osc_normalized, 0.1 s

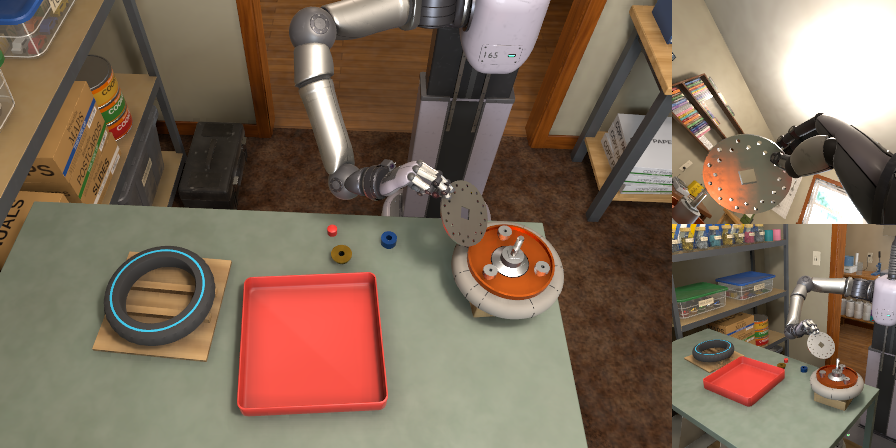R 510 -142 228, 40 90 -19, 7 18 98, 0, tips 11 35 103, 18 45 105, 2 44 105, -8 36 47. Base. Camera 1129 -301 984, -58 -3 -81, -5 100 0

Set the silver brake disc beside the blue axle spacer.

[-0.043, -0.087, -0.120, -0.037, 0.012, -0.016, 1.00, 0.000, 0.000, 0.000, 0.000, 0.000, 0.000, 0.000, 0.000, 0.000, 0.000, 0.000, 0.000, 0.000, 0.000, 0.000]
